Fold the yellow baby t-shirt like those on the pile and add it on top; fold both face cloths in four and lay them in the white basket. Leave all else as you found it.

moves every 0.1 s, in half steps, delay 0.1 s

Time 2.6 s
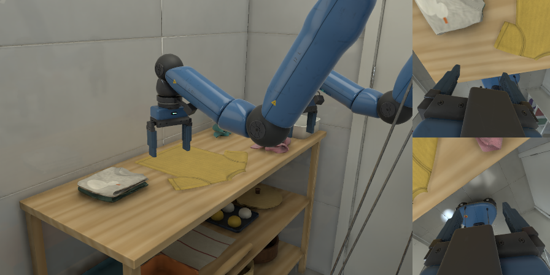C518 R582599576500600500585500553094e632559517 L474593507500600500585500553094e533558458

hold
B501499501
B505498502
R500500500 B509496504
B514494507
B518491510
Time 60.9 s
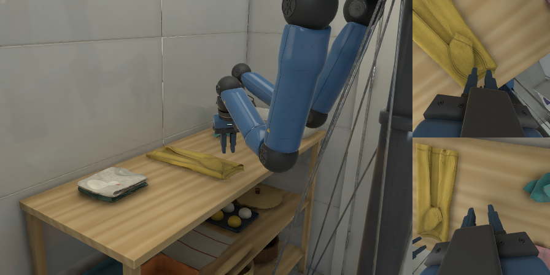C518 R513608621466594499524509597031e591580573 L519612564504597522599493511020e545583483

R519508461519474497500 L485500469499520514504
R520508459519474497500 L487502471499520514500
R519508461521472498500 L489502473499520514503
R520508459520472500500 L492502478499520514500
R520508457518472499500 L493502480499520514500
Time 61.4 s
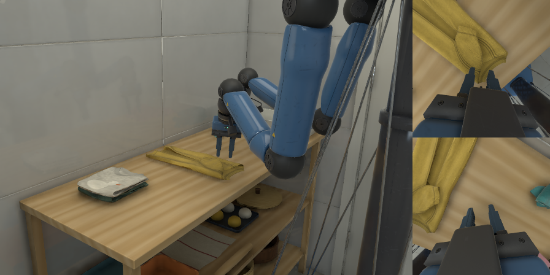C518 R518611609466594509496489599034e600583564 L515613556495598521599508489030e548585476

R519508455511468494500 L497502483499522508500
R519508451504466491500 L497504485496520501500
R518508444500468490500 L496506487494518497500
R515510440498468489500 L496506487494518497503
R514510437498466489500 L498506487496518497500
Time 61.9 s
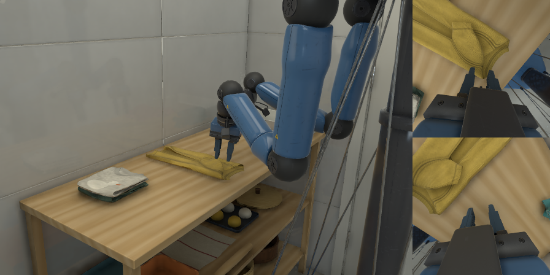C518 R524613595470595506466483592034e608585558 L514614551495598520595510470030e549585472

R516508438500468490500 L500506488496518497500
R513508439500470490500 L500508488494518499500
R511508443498470489500 L500508490496516499504
R510510449498470489500 L499508494496516497500
R508510457499472492500 L499508494496516497500
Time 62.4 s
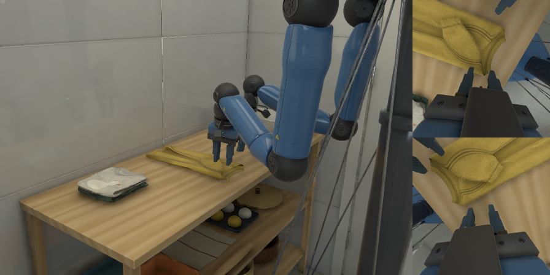C518 R527615579479598498438488578034e611585556 L514616548500599516589507455034e549585472

R507510465499474492500 L499508496496514497500
R505508471499474492500 L501508496496514499500
R502508476499476492500 L500508498496512499500
R501510484499482494500 L500510498496510497500
R500510490497490495500 L500510500
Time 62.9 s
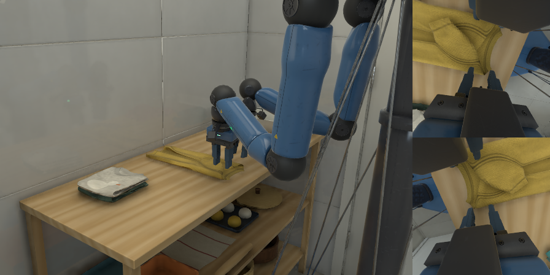C518 R529618570488599494421494561034e610585556 L514618547504599512582504443034e548585473

R499508492497496495500 L500508500498502498500
R501508494 L500508500
R501510496498500498500 L500510500
R501510496 L500510500498500500500
R501510496498500498500 L500510500498500498500
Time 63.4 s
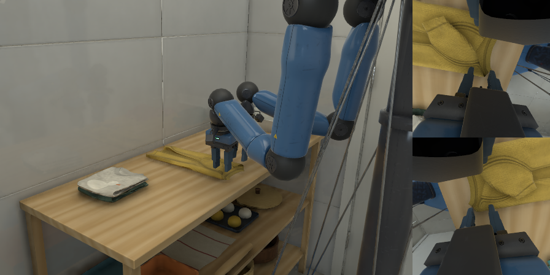C518 R529621569491599491419498558034e609585556 L514621547506599511581502442034e548585474

R500512498498500498500 L500510500
R500510500498500498500 L500510500
L500506500498500500500
hold
hold
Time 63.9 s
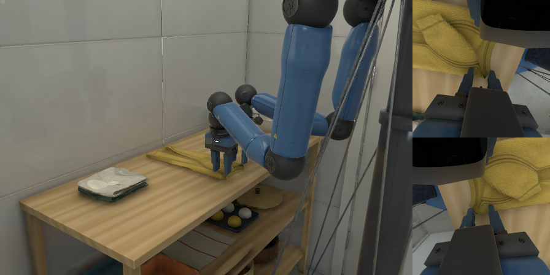C518 R529623568493599490419500558034e608585556 L513623547507599510581500442034e548585474

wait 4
R500502500 L500502500502500500500
R500508500500502502500 L500506500
R498512498502502502500 L500510498504500503500
R498512498504500503500 L500512498503500505500
R498508498 L500510500
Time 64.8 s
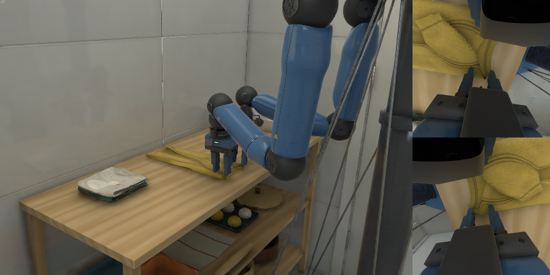C518 R529625568492599491419499559034e609585556 L513625547506599511581502442034e548585473

R498504498500500502500 L500508500
L500506500
R500502500 L500506500
R500504500 L502506500
R500504500 L502504500
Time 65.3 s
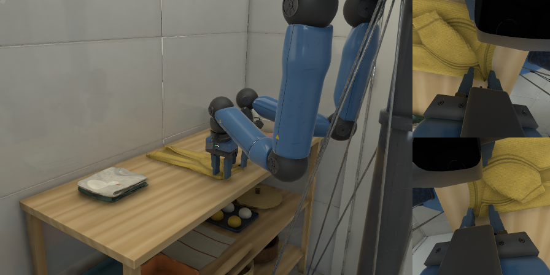C518 R528626568490599491419497559034e610585555 L513627547505599512581503442034e549585472

R500504500 L500504500
R500506500 L500506502
R500506500 L500506502
R500504500
R498504500
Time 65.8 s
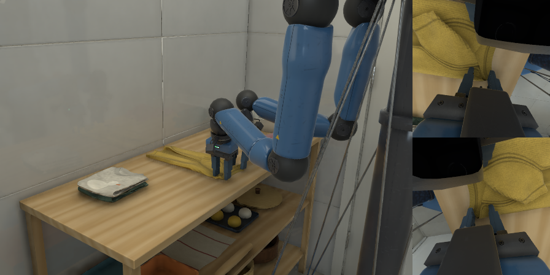C518 R528628568490599491419497559034e610585555 L513628547504599512581503442034e549585472

L500506500
R500502500500500500496 L500506500500500500496
R500504500
hold
hold
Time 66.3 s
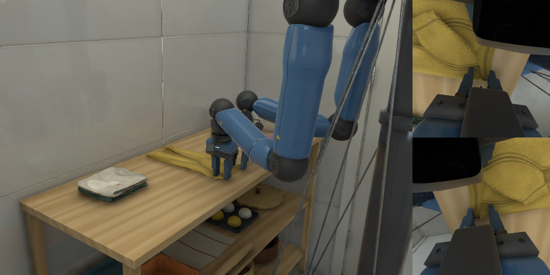C518 R528628568490599492419497559034e610585555 L513628547504599512581504442032e549585472

R500506498 L502506500500500498497
L502506500500500498490
hold
R500504498 L500506498498500498509
hold
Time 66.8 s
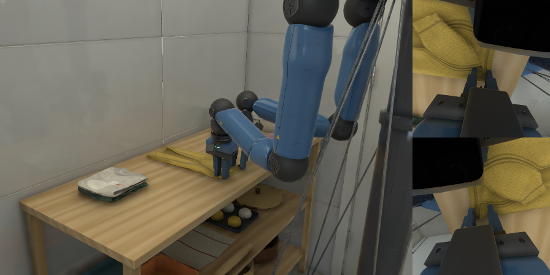C518 R528628568490599492419496559030e610585555 L513628548504599513581504442021e549585472

hold
hold
R500506500
R500506500500500500495 L500506498500500500496
hold
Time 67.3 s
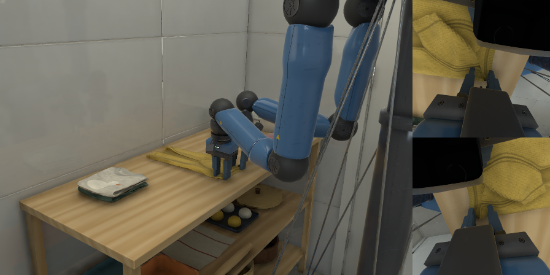C518 R528628568490599492419496559030e610585555 L513628548504599513581504442030e549585472

R500504498498500498500
L500508500498500498500
hold
R502506498 L500506498
hold
hold
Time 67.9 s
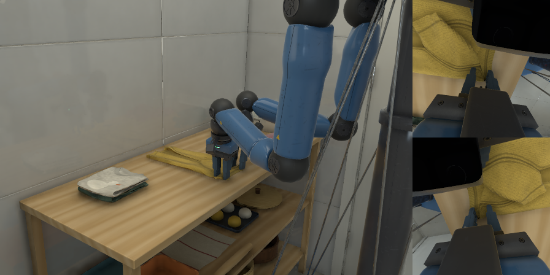C518 R528628568490599492419496559026e610585555 L513628548504599513581504442026e549585471

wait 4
L502508498
hold
hold
L500506498
R502506500498500500496 L500506498498500498495
hold
L500508498
hold
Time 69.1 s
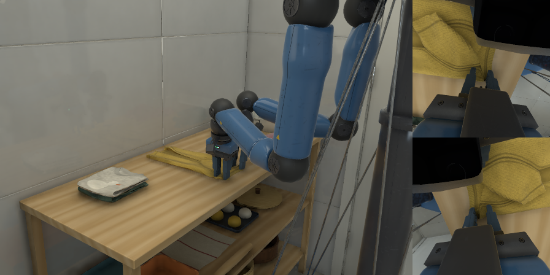C518 R528628568489599492419496559026e611585555 L513628548504599513581504442023e549585472

L502508498
R502506498
R502506498498500498495 L502506498498500498496
hold
L502508498498500498497
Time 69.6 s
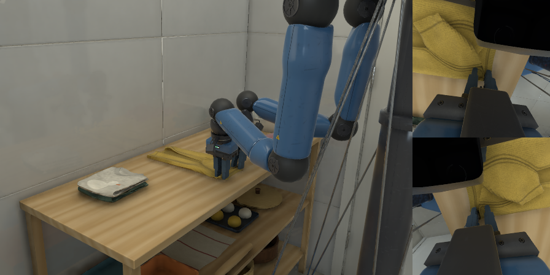C518 R528628568489599492419496559018e611585555 L513628548504599512581504442018e549585472

hold
R502508498500500498496 L502508498500500498497
hold
R502506498
hold
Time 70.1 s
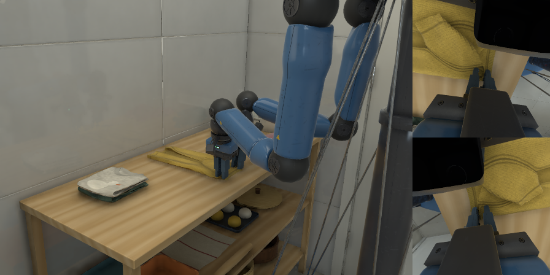C518 R528628568489599493419496559015e611585555 L513628548504599513581505442014e549585471

R502506498498500498493 L500506498498500500493
R502508498498500498493 L502508498498500500493
L502508498498500498500
hold
hold
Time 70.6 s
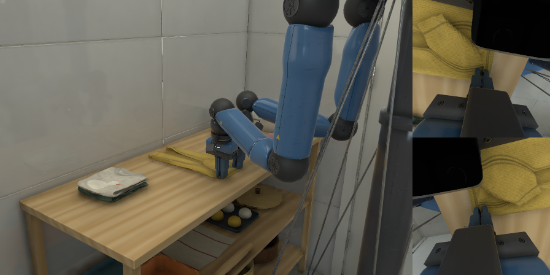C518 R528628568490599493419496559007e610585555 L513628548504599513581504442007e549585472

hold
hold
R502506498
hold
R502508498
hold
hold
hold
hold
hold
hold
hold
hold
hold
hold
hold
hold
hold
hold
R502510498
hold
R502508498 L500510498
hold
L502508498
hold
hold
hold
hold
L500508498
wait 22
R502502500498500500500 L500504498500500500500
R502496500498500502500 L501498496
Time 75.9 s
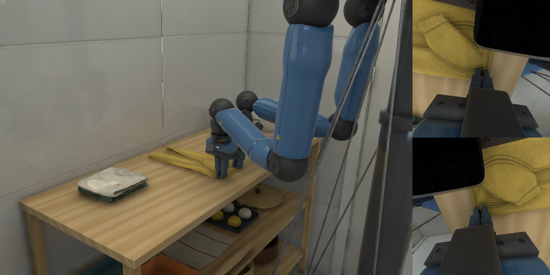C518 R528628568490599493419496559007e610585555 L513628548504599513581504442007e549585472

R500490500500500502500 L500492498502500500500
R500486500502498502500 L498486498
R500482500502498502500 L498482498502500502500
R500480500502500502500 L498480500504500503500
R500478500501500504500 L500480500504500503500
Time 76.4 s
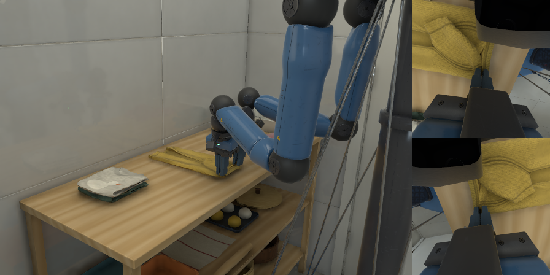C518 R528625568488599493419494558007e611585555 L513625547503599514581506442006e549585471

R500478500 L498478498502500502500
R500476500501500504500 L498474500502502502500
R498472502503500507500 L498472502503500505500
R495468503503500507500 L495468503505500507500
R491464506505500507500 L491464506507500507500
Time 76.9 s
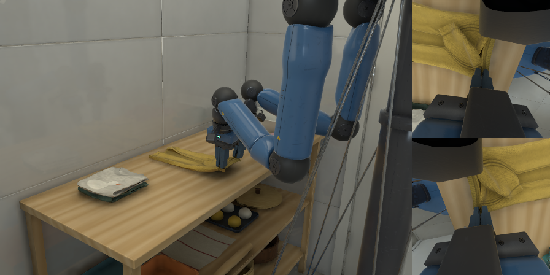C518 R527618568483598494419489558007e612585555 L513618547499598518581511442006e550585471

R485460514507500507500 L484460511506500509500
R479460516508500510500 L479460514506500509500
R474460518508500510500 L476460518506500509500
R472460519506500509500 L472462519506500509500
R471464523 L469462523505500507500
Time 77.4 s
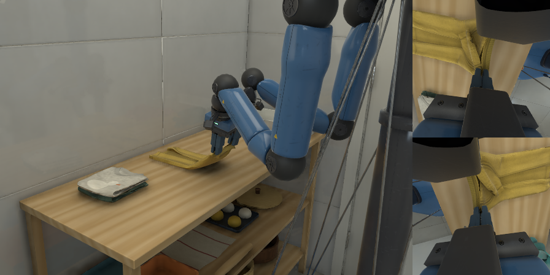C518 R522607572475597501421479557007e608585556 L508607551491597524579521443006e548585473

R467464526502500502500 L467464524501500504495
R462468528502500502500 L462468528
R460472529 L460472529
R460478529502500500500 L460478529502500500500
R462484530 L460484527
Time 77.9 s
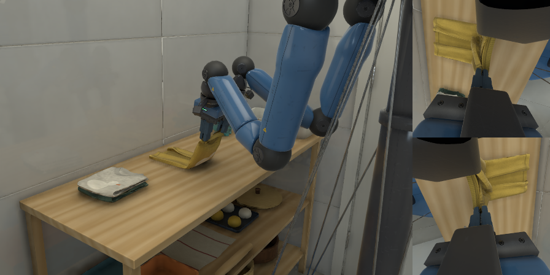C518 R512598579472596502421476557007e596583559 L497598558489596525579524443003e541583484

R465492526500500500500 L463492526500500500500
R467500524496500497500 L467498524496500497500
R469504523497500495500 L469504523495500495500
R469506523497500493500 L470506521495500495500
R472508519497500493500 L472508519497500495500
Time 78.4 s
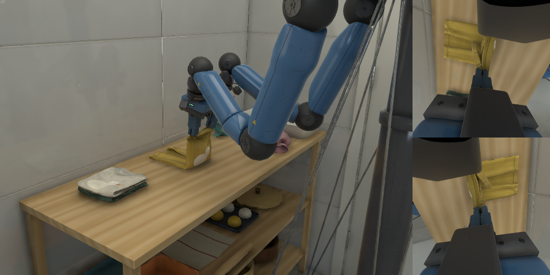C518 R503597586475597500421479557007e585580564 L488597565491597523579521442003e534579493

R474510518497500495500 L474510520497500495500
R476512518496500497500 L476512518497500495500
R476514518497500495500 L477512516497500495500
R479514516497500495500 L477514516497500495500
R481514515496500497500 L479516514
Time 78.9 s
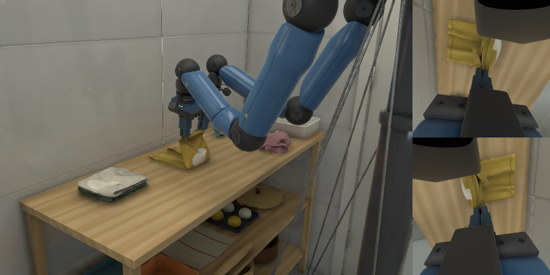C518 R496601591480598497420486558007e577576568 L481601570496598520580515442003e527575499

R488510508 L488510508498500498500
hold
hold
hold
R500498500
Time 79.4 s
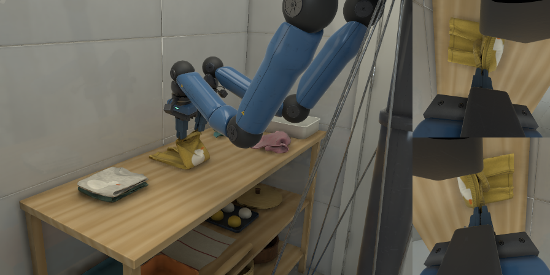C518 R494602592481598495419487558007e574574569 L479602572498598519580513442003e525574502

hold
R498500502500500498500
hold
R500498500
hold
